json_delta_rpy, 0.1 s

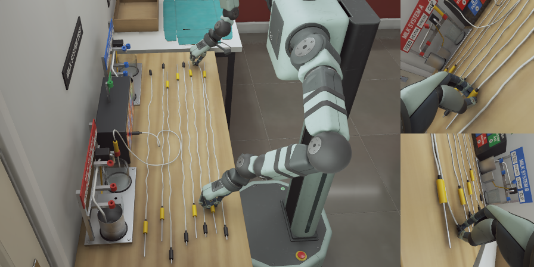R 341 -446 13, 14 -31 -94, 93 37 2, 0, tips 11 30 104, 14 48 106, 5 37 55, -9 32 49. L 337 331 12, -1 1 -100, -100 1 1, 7, tips 13 -31 103, 19 -51 105, 5 -51 104, -9 -37 47. Base. Camera 437 1113 1039, -6 -73 -68, -100 7 1

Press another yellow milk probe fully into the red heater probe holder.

{"right": {"thumb": {"thumb_x": -1.9, "thumb_y": -9.6, "thumb_z": 6.0}, "index": {"index_x": -1.5, "index_y": 9.2, "index_z": 5.2}}, "left": {"grip": 0.00}}
